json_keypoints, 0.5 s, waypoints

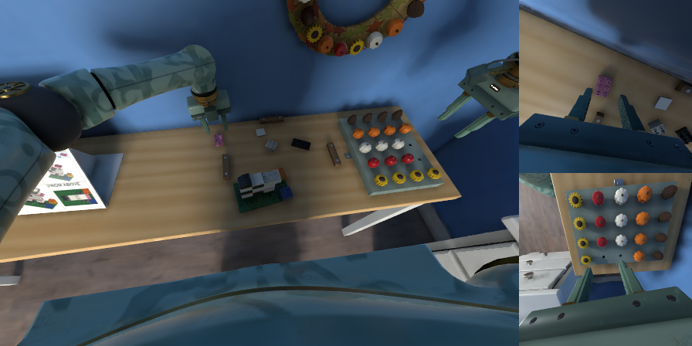R 421 -521 184, 1 0 -100, 99 16 0, 47. L 597 75 60, 0 -1 -100, 16 -99 1, 47. Base. Camera 166 -9 529, 47 -6 -88, -13 -99 0
{"right": {"points": [420.5, -521.1, 303.6, 388.3, -526.7, 183.4, 453.9, -516.0, 183.7]}, "left": {"points": [596.7, 75.7, 180.4, 602.3, 41.9, 60.6, 591.6, 107.9, 60.1]}, "base": [0.0, 0.0, 0.000]}

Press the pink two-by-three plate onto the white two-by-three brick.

{"right": {"points": [420.5, -521.2, 303.4, 388.2, -526.8, 183.3, 453.9, -516.1, 183.6]}, "left": {"points": [587.3, 78.8, 158.0, 593.0, 45.0, 38.3, 582.5, 111.0, 37.8]}}
